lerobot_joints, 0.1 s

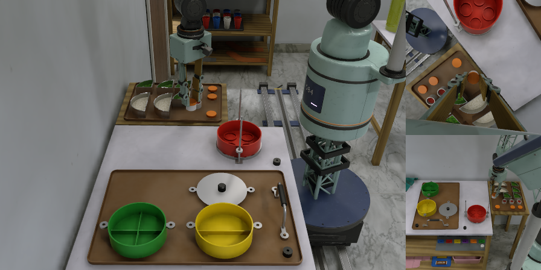R joints 5 36 126 -1 17 -114, 637 -51 103, 1 -1 -100, 94 34 1, 37. Torso joints 149. Base. Camera 1088 1148 867, -31 -75 -59, -92 38 0
{"j1.pos": 4.6, "j2.pos": 36.2, "j3.pos": 126.2, "j4.pos": -0.9, "j5.pos": 16.9, "j6.pos": -113.7, "grip.pos": 21, "t1.pos": 149.3, "forward.pos": 0.0, "left.pos": 0.0, "turn_left.pos": 0.0}

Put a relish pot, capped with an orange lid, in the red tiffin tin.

{"j1.pos": 0.8, "j2.pos": 34.2, "j3.pos": 128.4, "j4.pos": 0.8, "j5.pos": 17.3, "j6.pos": -111.0, "grip.pos": 16, "t1.pos": 149.3, "forward.pos": 0.0, "left.pos": 0.0, "turn_left.pos": 0.0}
